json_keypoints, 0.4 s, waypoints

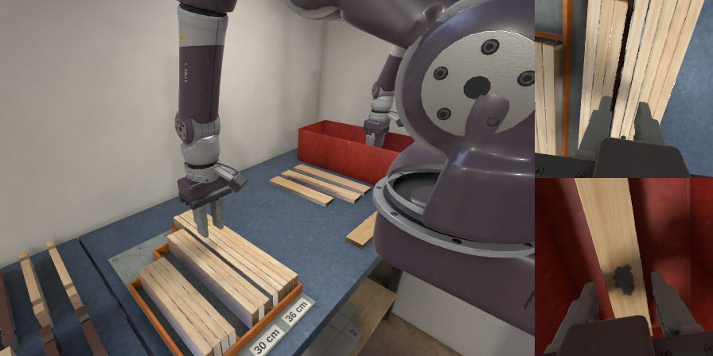R 429 -507 87, 1 0 -100, -1 -100 0, 60. L 462 198 105, 1 0 -100, 0 -100 0, 28. Base. Camera 31 448 456, 64 -63 -44, -71 -71 -2
{"right": {"points": [428.2, -506.7, 206.7, 429.4, -466.8, 86.6, 428.6, -547.1, 86.8]}, "left": {"points": [460.5, 197.8, 224.6, 461.8, 173.8, 104.5, 461.6, 222.2, 104.6]}, "base": [0.0, 0.0, 0.000]}

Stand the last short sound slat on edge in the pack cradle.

{"right": {"points": [433.4, -479.5, 288.8, 434.6, -439.6, 168.7, 433.8, -520.0, 169.0]}, "left": {"points": [460.6, 198.2, 224.9, 462.1, 174.0, 104.9, 461.9, 222.4, 104.9]}}
